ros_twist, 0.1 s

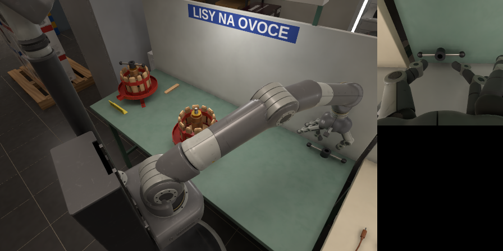R 816 -151 119, 15 -7 -99, -12 99 -8, 58, tips 0 -42 176, 30 125 157, 0 39 178, -30 120 161. Base. Camera -43 -370 926, 36 61 -70, 82 -57 -7

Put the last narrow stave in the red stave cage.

twist: {linear: {x: 0.096, y: -0.113, z: -0.072}, angular: {x: -0.03, y: -0.06, z: 0.70}}
gripper: {position: 0.058}
thumb: {thumb_x: 0.000, thumb_y: 0.000, thumb_z: 0.000}
index: {index_x: 0.000, index_y: 0.000, index_z: 0.000}
middle: {middle_x: 0.000, middle_y: 0.000, middle_z: 0.000}
ring: {ring_x: 0.000, ring_y: 0.000, ring_z: 0.000}
cmd_vel: {linear: {x: 0.000, y: 0.000}, angular: {z: 0.00}}
